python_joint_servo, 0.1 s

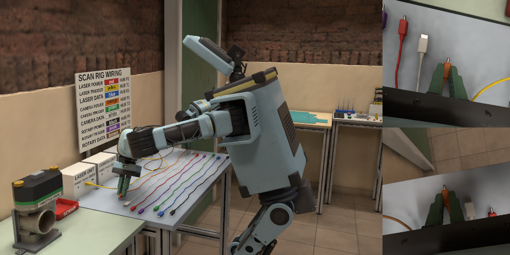R joints 104 56 -102 103 -117 91 -41, 475 -399 851, 2 -42 -91, -100 -4 0, 12. L joints 100 48 -98 104 -116 97 -33, 475 330 850, 2 42 -91, 100 -4 0, 12. Torso joints 441. Base. Camera -290 1531 1454, 35 -91 -23, -93 -36 1
right.servo_j([1.809, 0.981, -1.781, 1.803, -2.034, 1.589, -0.713])
right.gripper.move(0.012)
left.servo_j([1.748, 0.837, -1.703, 1.820, -2.030, 1.690, -0.577])
left.gripper.move(0.012)
torso.move(0.441)
base.move(0.000, 0.000, 0.000)

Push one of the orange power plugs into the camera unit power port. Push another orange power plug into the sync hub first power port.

right.servo_j([1.857, 0.954, -1.760, 1.858, -2.021, 1.625, -0.797])
right.gripper.move(0.000)
left.servo_j([1.802, 0.850, -1.692, 1.867, -2.026, 1.707, -0.693])
left.gripper.move(0.000)
